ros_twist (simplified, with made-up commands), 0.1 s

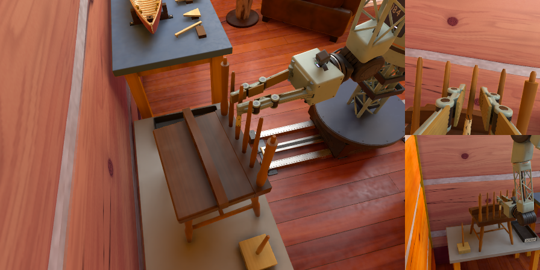R 846 315 909, 99 10 -7, 10 -99 0, 30. Base. Camera 1014 728 1398, -7 -57 -82, -97 22 -6

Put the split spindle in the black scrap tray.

twist: {linear: {x: 0.001, y: 0.004, z: 0.000}, angular: {x: 0.00, y: -0.02, z: 0.03}}
gripper: {position: 0.030}
cmd_vel: {linear: {x: 0.000, y: 0.000}, angular: {z: 0.00}}
